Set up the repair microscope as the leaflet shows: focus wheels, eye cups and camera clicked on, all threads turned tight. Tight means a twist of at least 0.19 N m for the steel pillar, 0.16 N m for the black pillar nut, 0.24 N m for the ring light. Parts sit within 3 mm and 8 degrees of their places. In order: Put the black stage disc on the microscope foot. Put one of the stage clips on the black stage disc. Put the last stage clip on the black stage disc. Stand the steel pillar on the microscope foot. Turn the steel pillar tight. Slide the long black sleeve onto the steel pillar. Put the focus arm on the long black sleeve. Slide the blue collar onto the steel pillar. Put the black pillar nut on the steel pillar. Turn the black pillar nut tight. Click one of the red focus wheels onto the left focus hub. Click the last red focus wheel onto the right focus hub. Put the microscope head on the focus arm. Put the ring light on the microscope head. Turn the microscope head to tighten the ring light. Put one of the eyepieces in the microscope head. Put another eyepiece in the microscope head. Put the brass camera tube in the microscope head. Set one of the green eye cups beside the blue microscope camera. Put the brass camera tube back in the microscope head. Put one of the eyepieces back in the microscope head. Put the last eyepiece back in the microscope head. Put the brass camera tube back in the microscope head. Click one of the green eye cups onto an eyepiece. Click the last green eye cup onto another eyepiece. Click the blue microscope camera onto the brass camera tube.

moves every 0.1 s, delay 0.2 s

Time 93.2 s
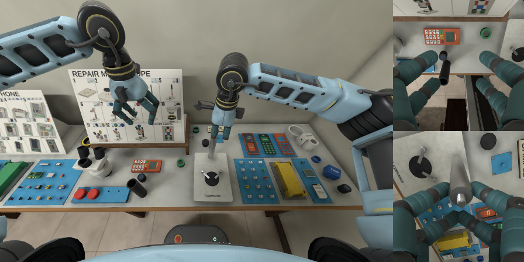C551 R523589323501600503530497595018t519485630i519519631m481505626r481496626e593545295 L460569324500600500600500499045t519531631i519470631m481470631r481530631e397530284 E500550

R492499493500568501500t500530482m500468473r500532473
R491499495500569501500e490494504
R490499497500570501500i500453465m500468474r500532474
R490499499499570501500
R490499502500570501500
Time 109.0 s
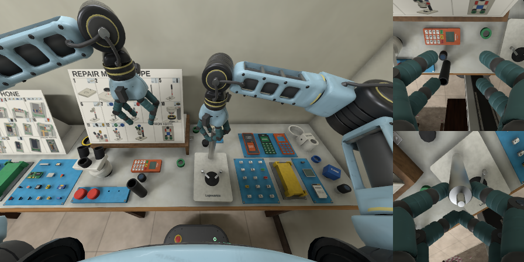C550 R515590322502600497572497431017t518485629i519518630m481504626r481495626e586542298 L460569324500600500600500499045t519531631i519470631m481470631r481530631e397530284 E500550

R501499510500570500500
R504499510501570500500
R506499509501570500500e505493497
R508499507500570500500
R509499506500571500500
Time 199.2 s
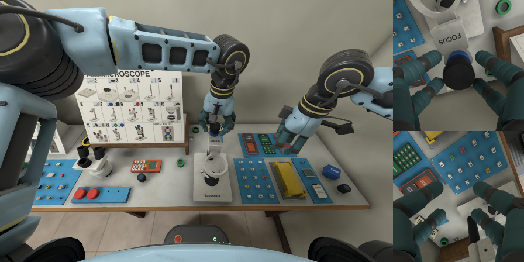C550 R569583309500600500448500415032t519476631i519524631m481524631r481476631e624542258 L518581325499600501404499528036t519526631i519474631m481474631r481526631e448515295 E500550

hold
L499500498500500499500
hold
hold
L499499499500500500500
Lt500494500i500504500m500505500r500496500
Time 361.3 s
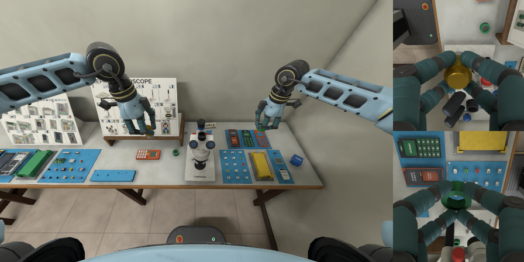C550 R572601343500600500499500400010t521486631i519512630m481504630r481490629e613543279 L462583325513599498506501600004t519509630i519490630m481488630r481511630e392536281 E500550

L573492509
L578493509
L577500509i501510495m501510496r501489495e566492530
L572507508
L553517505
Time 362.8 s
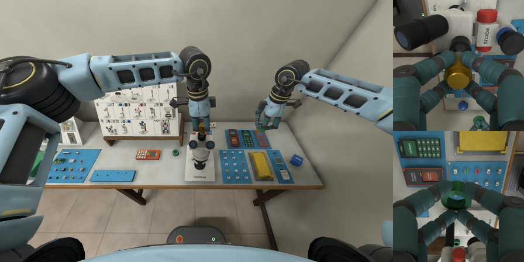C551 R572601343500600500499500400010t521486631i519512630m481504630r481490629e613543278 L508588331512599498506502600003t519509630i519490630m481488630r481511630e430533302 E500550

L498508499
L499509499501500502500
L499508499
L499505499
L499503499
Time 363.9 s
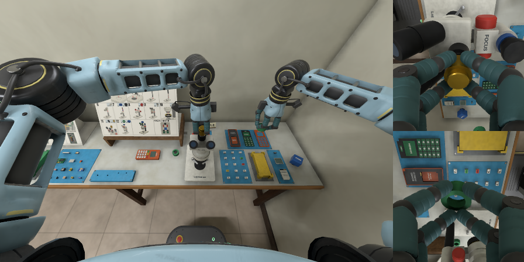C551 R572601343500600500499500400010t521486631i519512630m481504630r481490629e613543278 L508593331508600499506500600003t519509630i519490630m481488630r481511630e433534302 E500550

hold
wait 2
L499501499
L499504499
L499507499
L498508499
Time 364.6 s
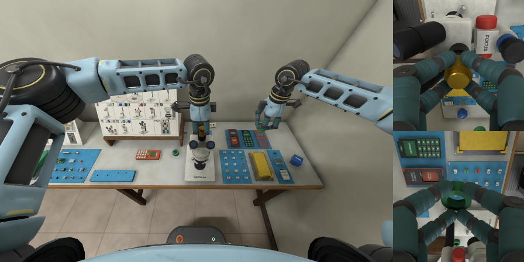C551 R572601343500600500499500400010t521486631i519512630m481504630r481490629e613543278 L508593331508600500506500600003t519509630i519490630m481488630r481511630e432534302 E500550

L498507499
L498505499
hold
L499501499
hold
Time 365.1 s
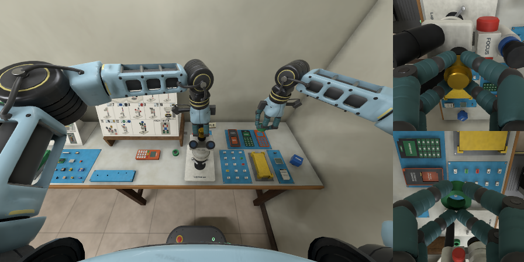C551 R572601343500600500499500400010t521486631i519512630m481504630r481490629e613543278 L507596331508600499506500600003t519509630i519490630m481488630r481511630e432535302 E500550

hold
R490496495500497500500 Lt500498499i500505498m500505498r500495498
R480491489501492499500 L499499499t500501500i500501500m500501500r500501500
R465484481502483499500 L498491499t500502500i500498500m500498500r500502500
R453479475503475498500 L495480499t500504500i500496500m500496500r500504500
R445475471504467498500t498511496i500487494m500487493r500511495 L483467497500500501500t500510500i500490500m500490500r500508500
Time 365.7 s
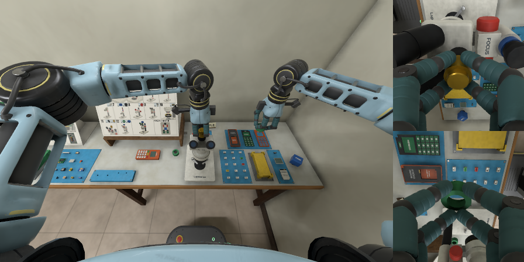C550 R569600342500600500503500400010t521486631i519512630m481504630r481490629e613543279 L507596331508600499506500600005t519510630i519489630m481488630r481512630e432535303 E500550

R443474469504462497500t498512495i500485493m500485492r500513494 L469459494500500502500t500511501i500489500m500489500r500510500
R444475469504459496500t498514494i500483492m500483490r500515492 L453459491500500503500i500492501m500494501r500507501
R446476470503459495500i500482492m500482490r500516492e476484518 L441465489500500503500t500503501i500497501m500499501r500503501
R448478472503459494500i500482491e473481518 L434472488500500503500
R450478473503459494500m500483490 L431476488500500504500m500501500r500499500
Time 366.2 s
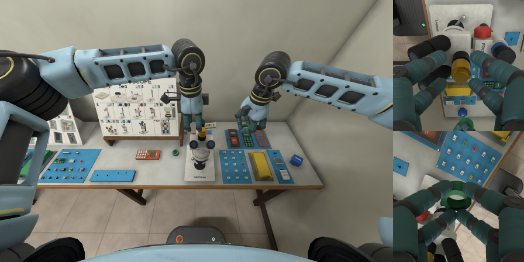C551 R547590331503600507550505413010t521486630i519512630m481504629r481490629e608538283 L498583330506600500505500600027t519522631i519479631m481477631r481522631e425529299 E500550

R451479474503458493500 L432479488
R452479473502459493500 L437481488499500504500
R451478473502459492500 L449485490e468500475
R450479472502459492500 L463489492
R448480471501460491500 L479494495
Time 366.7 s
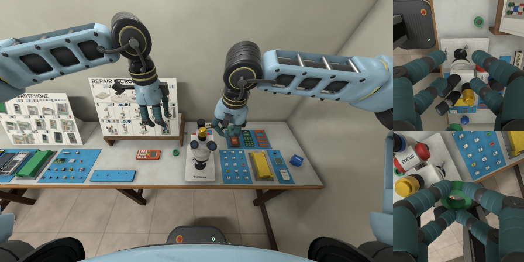C551 R525580319507599515592499460010t521486630i519512629m481504629r481491629e595530291 L470572326502600501505499600028t519522631i519478631m481478631r481522631e403528288 E500550

R447485471501460491500
R459508482501464491500 L498499498500500501500
R475531494501468492500
R490539505501477494500
R499534510500486497500
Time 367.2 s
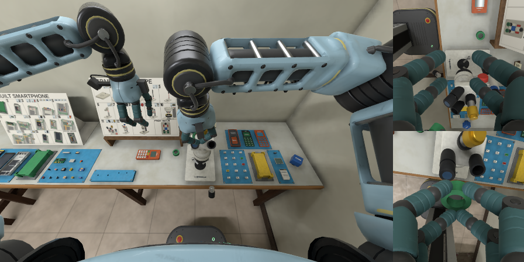C550 R503574309510597522597485520010t521486630i519512629m481504629r481491629e574524298 L460569324500600500505500600028t519522631i519478631m481478631r481522631e397528283 E500550

R502520508500493499500
R502509504
Rt498512495i500485493m500486492r500512494
Rt498510496i500488495m500489494r500509495
hold
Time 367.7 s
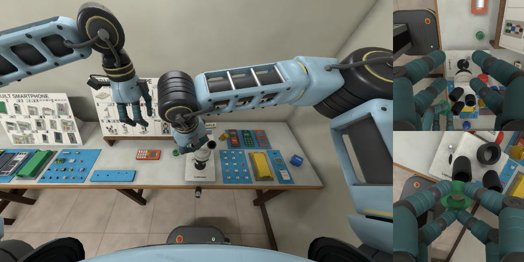C551 R500586311511596524589480542010t521486630i519512629m481504629r481491629e570530300 L460569324500600500505500600028t519522631i519478631m481478631r481522631e397528282 E500550

hold
hold
L502500500
R502499499 L503499500
hold
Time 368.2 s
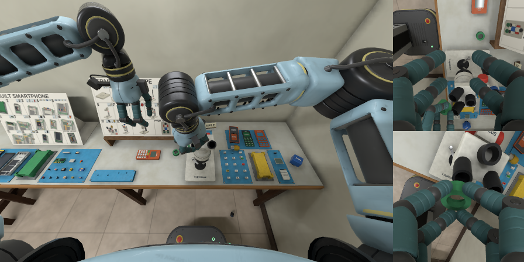C550 R500587312510596525589480542010t521486630i519512630m481504629r481490629e570530300 L460569324500600500505500600028t519522631i519478631m481478631r481522631e397528283 E500550

hold
hold
R501500499
hold
hold
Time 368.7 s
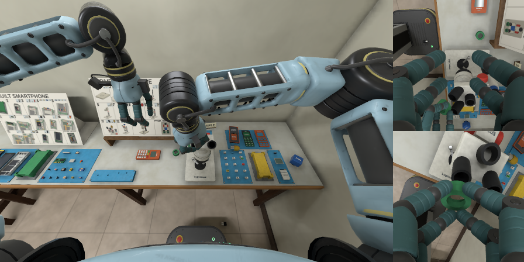C550 R500586312510596525589480542010t521486630i519512630m481504629r481490629e571530300 L460569325500600500505500600028t519522631i519478631m481478631r481522631e398527283 E500550

hold
hold
hold
hold
hold
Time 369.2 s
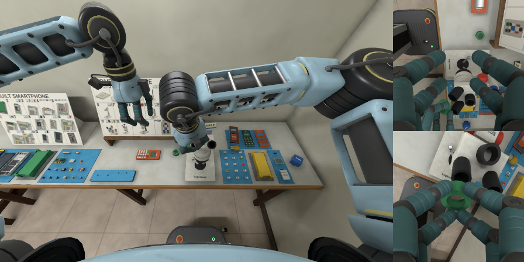C550 R500587312510596525589480542010t521486630i519512630m481504629r481490629e571530300 L460569325500600500505500600028t519522631i519478631m481478631r481522631e398527283 E500550

hold
hold
hold
hold
hold
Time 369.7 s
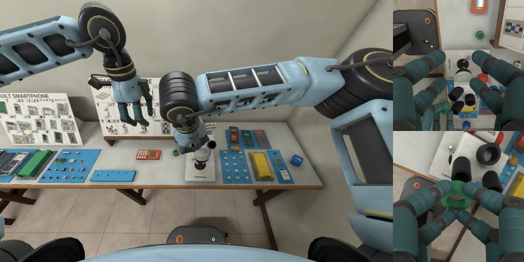C550 R500587312510596525589480542010t521486630i519512630m481504629r481490629e571530300 L460569325500600500505500600028t519522631i519478631m481478631r481522631e398527283 E500550

hold
hold
hold
hold
hold
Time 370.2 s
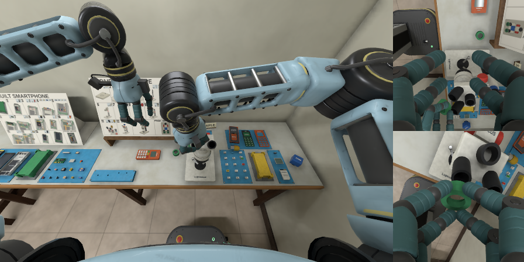C550 R500587312510596525589480542010t521486630i519512630m481504629r481490629e571530300 L460569325500600500505500600028t519522631i519478631m481478631r481522631e398527283 E500550

hold
hold
hold
hold
hold
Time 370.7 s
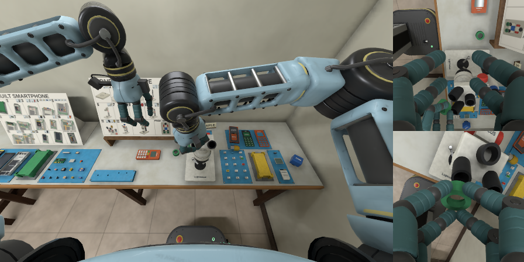C550 R500587312510596525589480542010t521486630i519512630m481504629r481490629e571530300 L460569325500600500505500600028t519522631i519478631m481478631r481522631e398527283 E500550

hold
hold
hold
hold
R508492499
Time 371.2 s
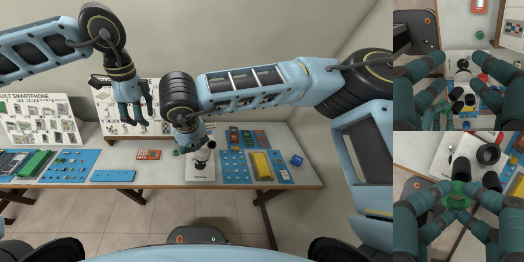C550 R500587312510596525589480542010t521486630i519512630m481504629r481490629e571530300 L460569325500600500505500600028t519522631i519478631m481478631r481522631e398527283 E500550

R518486499499501500500
R538491500497502501500
R556502500496502502500 L502500498
R570515500495503502500t498511496i500486494m500487493r500512495e568515478
R575523500494503502500t498513495i500484493m500485491r500514493e569519470
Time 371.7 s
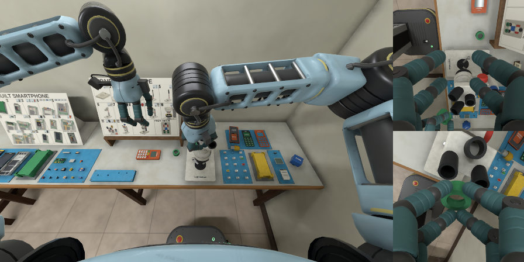C550 R508584312510597523589481541010t521486630i519512630m481504629r481490629e577529299 L461569325500600500505500600028t519522631i519478631m481478631r481522631e398527283 E500550

R575527500493504501500t498514494i500482491m500483490r500516492
R573529500492504501500
R573530500491505501500
R573531500491505502500
R574531500491505502500 L500499499
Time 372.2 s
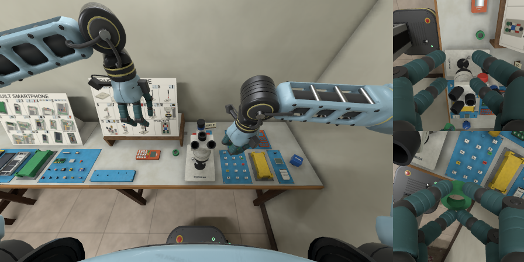C550 R540594312507599513592489538009t521487630i519512630m481504629r481491629e606538285 L460569324500600500505500600028t519522631i519478631m481478631r481522631e397528283 E500550

R574531500491505502500
R574530501491505501500
R574530501491505501500
R573530501491505501500
R573531500491505501500
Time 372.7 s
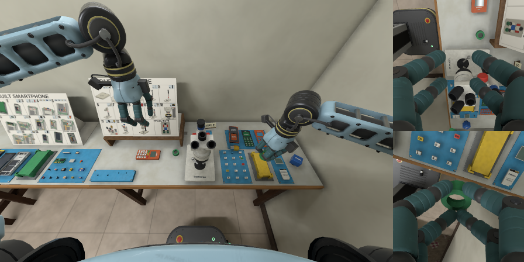C550 R572608312503600498595498532009t521487630i519512630m481504629r481491629e624548261 L460569325500600500505500600028t519522631i519478631m481478631r481522631e397528283 E500550

R574531500491505500500
R574531500491504500500
R573532500492504500500
R571534500493504500500
R568539501493504500500e497505515
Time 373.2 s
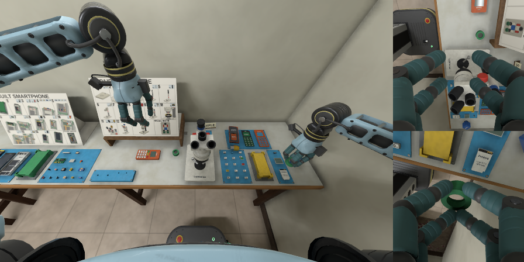C550 R604621312499599484597505524009t521487630i519512630m481504629r481491629e627552250 L460569325500600500505500600028t519522631i519478631m481478631r481522631e397528283 E500550

R563545501493503500500e493505524
R553553501494503499500
R542557500496502498500
R526551500498501498500
R513540499
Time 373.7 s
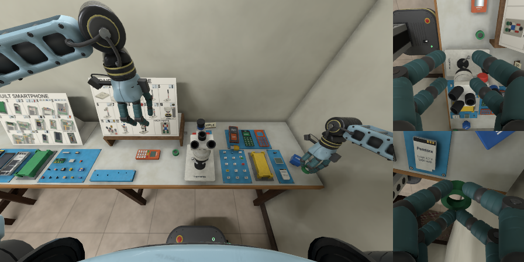C550 R631641312496596473598509518009t521487630i519512630m481504629r481491629e625554257 L460569325500600500505500600028t519522631i519478631m481478631r481522631e397527283 E500550

R504524499500500499500
hold
hold
Rt498510496i500488495m500489494r500509496
hold
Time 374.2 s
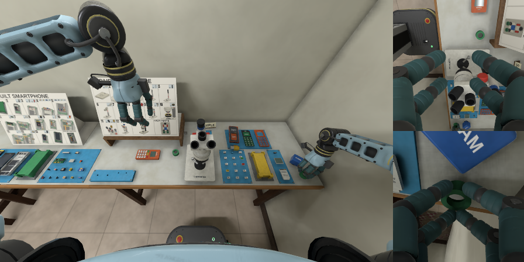C550 R636654312497596471598509517009t521487630i519512630m481504629r481491629e621561265 L460569324500600500505500600028t519522631i519478631m481478631r481522631e397527283 E500550

hold
hold
R498498499
R497498499
hold
hold
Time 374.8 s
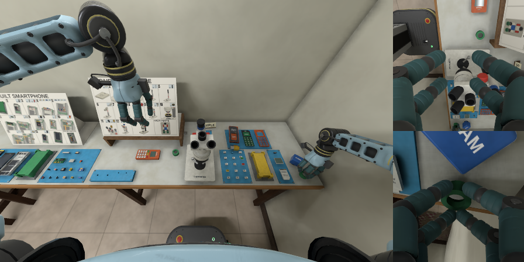C550 R636654312497596471598508517009t521486630i519512630m481504630r481490629e621560265 L460569325500600500505500600028t519522631i519478631m481478631r481522631e397527283 E500550

hold
R499501499
R499502499
R499505499501501501500
R498506500
R498507500
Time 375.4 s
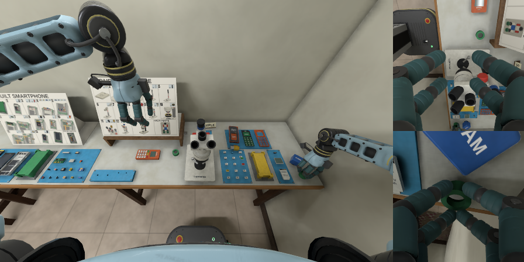C550 R636655312497596471598508517009t521487630i519512630m481504630r481490629e621561265 L460569325500600500505500600028t519522631i519478631m481478631r481522631e397527283 E500550

R498506499
R499504499
R499502499
hold
Ri500487494m500488493r500510495
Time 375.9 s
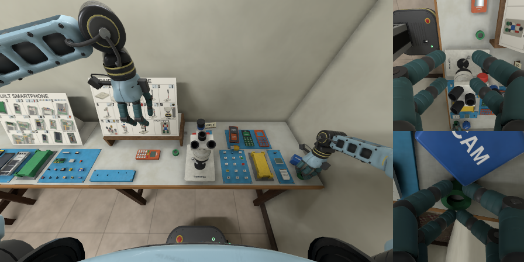C550 R636658312496596472598509516009t521487630i519512630m481504630r481490629e620562266 L460569325500600500505500600028t519522631i519478631m481478631r481522631e397527283 E500550

Rt498512495i500485493m500486492r500513494
Rt498513494i500483492m500484490r500515492
Rt498514494i500482491m500483490r500516492
Rr500515492
Rt498508496i500489495m500492494r500508495
Rt498497500i500503500m500509500r500494500
Rt498489501i500513502m500521502r500485502
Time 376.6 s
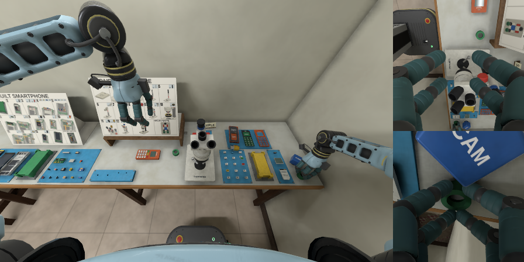C550 R636658313496596472598509516009t521487630i519512630m481504629r481491629e620562267 L460569325500600500505500600028t519522631i519478631m481478631r481522631e397527283 E500550

Rt499487501i500515501m500523502r500483502
Rt499489501i500515502m500522502r500487502
Rt499496500i500512501m500519501
Rm500516501r500498500
R501500499i500506501m500512501
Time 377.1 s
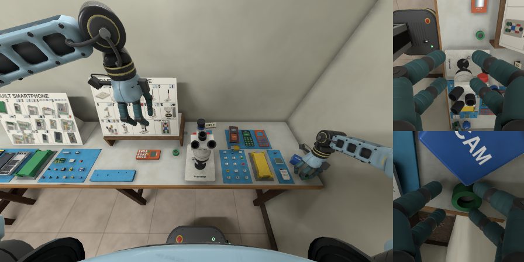C550 R636658313496596472598509516036t519474631i519525631m481522630r481475631e621562267 L460569325500600500505500600028t519522631i519478631m481478631r481522631e398527283 E500550

R500492499
R499480499500501501500i500502501m500506502
R491462503501508500500i500499500m500501501
R480450508502517499500i500495499m500493500
R463452516503527497500m500491500
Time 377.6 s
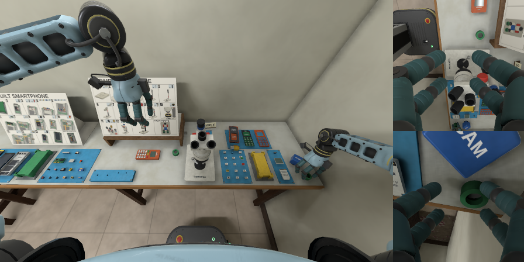C551 R635654313496596472598509515042t518474631i519532632m481536631r481474631e621561265 L460569325500600500505500600028t519522631i519478631m481478631r481522631e397527283 E500550

R449461522503534497500i500496500
R440475527502539497500
R438486529502541498500m500498500
R439493529502542499500e492497518
R440497528501542500500e490498519
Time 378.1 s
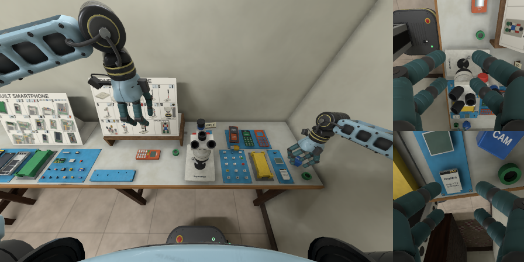C550 R617637322489597480595505471037t518474631i519527631m481527631r481474631e624555261 L460569325500600500505500600028t519522631i519478631m481478631r481522631e397527283 E500550

R441498526500543501500e489499520
R441499526500543502500e487501523
R441500527499543503500
R440501528499543504500
R438502529498542505500
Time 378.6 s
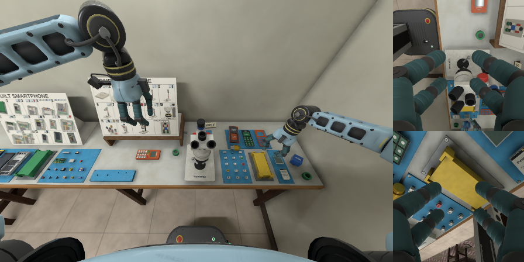C550 R591636335480597491558504419037t518474631i519526631m481526631r481474631e619554270 L460569324500600500505500600028t519522631i519478631m481478631r481522631e397527283 E500550

R435504530497540506500
R436511528497536506500
R440517525497531505500
R455521518498523504500
R470522511499515503500
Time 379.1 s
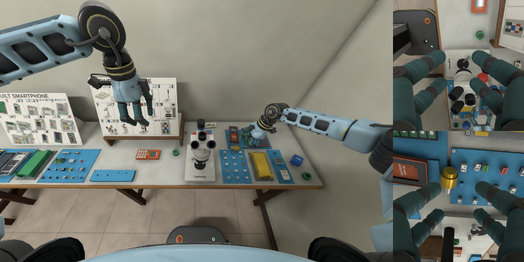C551 R563639349471596502501502400037t518474631i519526631m481526631r481474631e610556282 L460569324500600500505500600028t519522631i519478631m481478631r481522631e397527283 E500550

R486516504
R495508501
hold
hold
hold
